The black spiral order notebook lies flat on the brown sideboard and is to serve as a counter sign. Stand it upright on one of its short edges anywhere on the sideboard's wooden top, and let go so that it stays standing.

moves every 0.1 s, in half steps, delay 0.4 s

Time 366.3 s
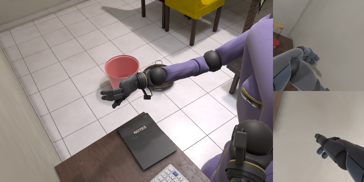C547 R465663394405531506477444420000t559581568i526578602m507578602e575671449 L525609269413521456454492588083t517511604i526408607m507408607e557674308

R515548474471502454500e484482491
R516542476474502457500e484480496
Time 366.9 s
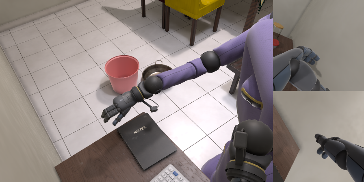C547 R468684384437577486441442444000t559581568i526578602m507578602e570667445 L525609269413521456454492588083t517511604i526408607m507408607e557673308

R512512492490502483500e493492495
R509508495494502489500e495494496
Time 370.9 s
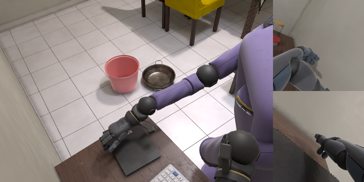C547 R467700364459588476424453456000t559581568i526578602m507578602e565671426 L522620270413523456453494588083t517511604i526408607m507408607e555676343

R522502515500502500500e507518525
R530502523503510499500e520532530
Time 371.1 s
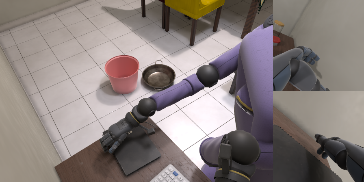C547 R467703364459588476424453456000t559581568i526578602m507578602e565671426 L522620270413523456453494588083t517511604i526408607m507408607e555676343

R535500536503518499500e528542533
R543500548500528500500m500499499e539550537
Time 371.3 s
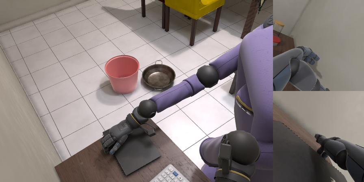C547 R468705365459588476424453456000t559581568i526578602m507578602e565672428 L522620270413523456453494588083t517511604i526408607m507408607e555676343

R554500554500534500500i500499499e544548540
R561500553500536500500i500498499e544542540
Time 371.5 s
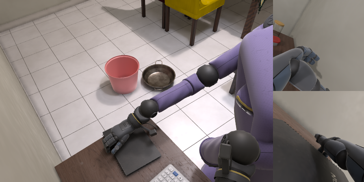C547 R470705366459588477423453457000t559581568i526579602m507579602e568676431 L522620270413523456453494588083t517511604i526408607m507408607e555676343

R560498548500534500500e544538531
R554498543502522501500i500498500m500498500
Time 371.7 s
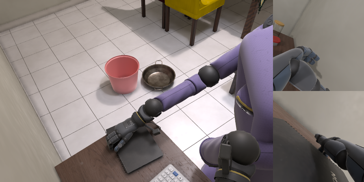C547 R474705371458589481420453463000t559581568i526580602m507580602e572681435 L522620270413523456453494588083t517511604i526408607m507408607e555676343

R546498536
R531498524500502500500
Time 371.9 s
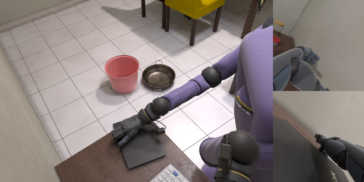C547 R480705376455588486416453474000t559581568i526580602m507580602e577686440 L522620270413523455453494588083t517511604i526408607m507408607e555676343

R519494512m500498500
R513478510498498506500i500498500
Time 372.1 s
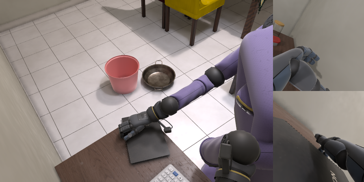C547 R486705381454588491413453484000t559581568i526579601m507579601e582690443 L522620270413523456453494588083t517511604i526408607m507408607e555676343

R512464513495494513500
R520466521490488520500m500500501
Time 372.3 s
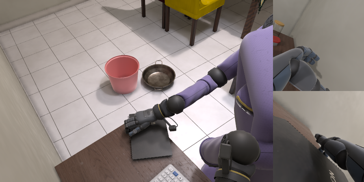C547 R490705384454588492413453485000t559581568i526579601m507579601e584691444 L522620270413523456453494588083t517511604i526408607m507408607e555676343

R526474526487486527500i500500501m500501500
R531482530485486531500i500501500
